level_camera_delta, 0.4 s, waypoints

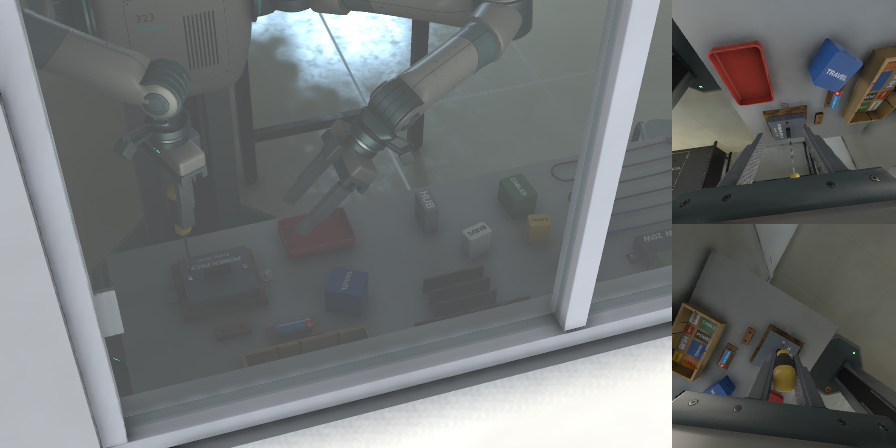R -272 1250 1290, -1 100 0, -62 -1 78, 29. L -82 1311 1353, -64 75 -19, 28 0 -96, 70. Base. Camera 1446, -1 70 71, 100 1 0

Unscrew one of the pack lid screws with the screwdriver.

R500503500500500500471 L499500500500500500500 B500500500
